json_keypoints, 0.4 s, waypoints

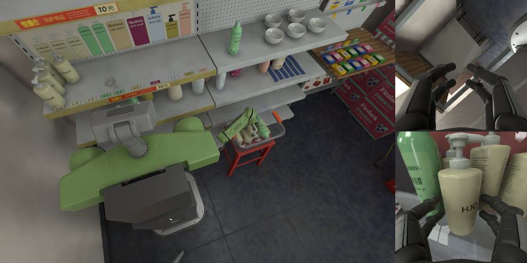R 277 -725 637, 15 -34 -93, 1 94 -34, 74, tips 19 -45 146, 18 45 146, -18 45 146, -18 -45 146. L -67 234 452, -97 14 -19, 4 -71 -71, 20, tips 18 18 146, 18 -18 147, -18 -18 147, -18 18 147. Base. Camera -269 -109 1863, 45 -16 -88, -34 -94 0
{"right": {"points": [259.3, -684.5, 748.5, 276.9, -769.2, 652.9, 277.6, -680.3, 621.0], "thumb": [18.7, -45.5, 146.1], "index": [18.4, 44.9, 146.4], "middle": [-18.4, 45.1, 146.3], "ring": [-18.4, -44.8, 146.4]}, "left": {"points": [49.5, 217.1, 474.9, -66.4, 219.9, 438.2, -67.9, 247.9, 466.2], "thumb": [18.4, 17.7, 146.3], "index": [18.4, -17.9, 146.7], "middle": [-18.4, -17.9, 146.5], "ring": [-18.4, 17.7, 146.5]}, "base": [0.0, 0.0, 0.000]}

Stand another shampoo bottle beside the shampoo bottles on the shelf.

{"right": {"points": [260.3, -686.7, 742.3, 278.1, -772.1, 647.2, 278.9, -683.0, 614.7], "thumb": [18.7, -45.7, 146.1], "index": [18.4, 45.2, 146.4], "middle": [-18.4, 45.4, 146.3]}, "left": {"points": [49.4, 217.2, 475.0, -66.5, 220.1, 438.3, -67.9, 247.8, 466.1], "thumb": [18.4, 17.6, 146.3], "index": [18.4, -17.4, 146.2], "middle": [-18.4, -18.3, 146.6], "ring": [-18.4, 17.6, 146.2]}, "base": [0.0, 0.1, 0.000]}
